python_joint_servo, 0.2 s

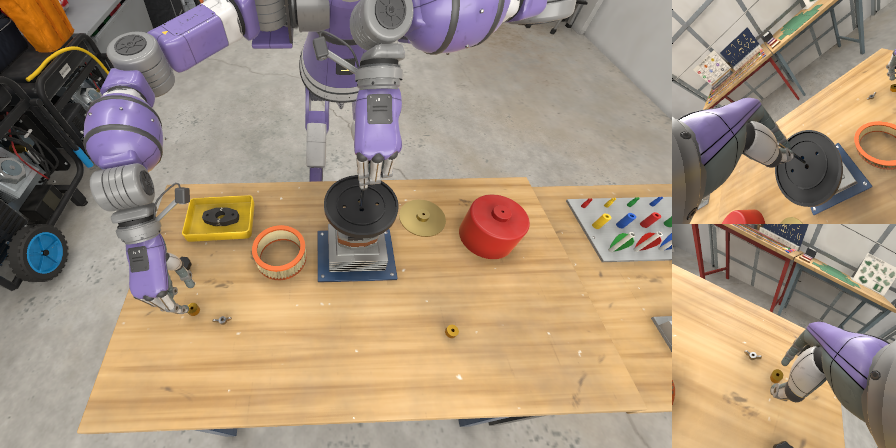R joints 113 52 -90 65 90 -42 16, 681 -329 53, 0 20 -98, 100 1 0, 20, tips 15 22 124, 15 71 125, 6 43 74, -10 40 66. L joints 146 22 -99 97 76 -78 77, 573 3 247, 0 1 -100, -100 0 0, 0, tips 15 -38 125, 17 -54 126, 6 -44 67, -10 -41 59. Torso joints 341. Base. Camera 939 -57 631, -59 2 -81, 3 100 1
right.servo_j([1.970, 0.907, -1.572, 1.135, 1.568, -0.732, 0.277])
right.gripper.move(0.020)
right.move_thumb(0.015, 0.022, 0.124)
right.move_index(0.015, 0.071, 0.125)
right.move_middle(0.006, 0.043, 0.074)
right.move_ring(-0.010, 0.040, 0.066)
left.servo_j([2.552, 0.389, -1.723, 1.693, 1.326, -1.369, 1.340])
left.gripper.move(0.000)
left.move_thumb(0.015, -0.038, 0.125)
left.move_index(0.017, -0.054, 0.126)
left.move_middle(0.006, -0.044, 0.067)
left.move_ring(-0.010, -0.041, 0.059)
torso.move(0.341)
base.move(0.000, 0.000, 0.000)

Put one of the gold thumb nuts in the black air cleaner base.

right.servo_j([1.920, 0.843, -1.549, 1.022, 1.610, -0.707, 0.200])
right.move_thumb(0.015, 0.023, 0.124)
right.move_middle(0.007, 0.043, 0.074)
left.servo_j([2.545, 0.402, -1.720, 1.696, 1.327, -1.338, 1.287])
left.move_thumb(0.016, -0.045, 0.123)
left.move_index(0.018, -0.048, 0.124)
